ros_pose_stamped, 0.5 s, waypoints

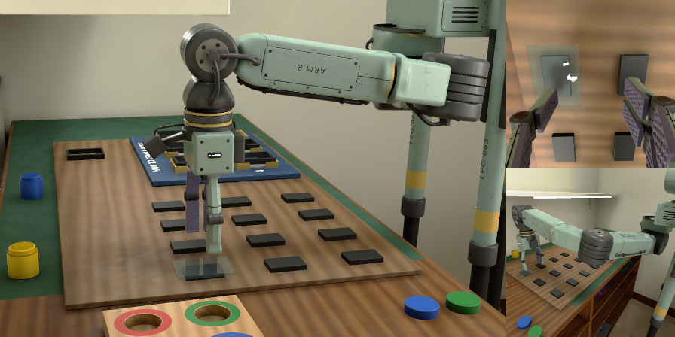R 691 342 855, -1 -2 -100, -2 -100 2, 70. Base. Camera 899 1250 1209, -28 -92 -27, -96 28 2
pose: {position: {x: 0.6905, y: 0.3418, z: 0.8546}, orientation: {x: 1.000, y: -0.008, z: -0.003, w: 0.009}}
gripper: {position: 0.0702}
base: {forward: 0.0000, left: 0.0000, turn_left: 0.000}

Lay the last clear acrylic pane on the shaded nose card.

pose: {position: {x: 0.7029, y: 0.3797, z: 0.8497}, orientation: {x: 1.000, y: -0.008, z: 0.002, w: 0.003}}
base: {forward: -0.0001, left: 0.0000, turn_left: 0.000}
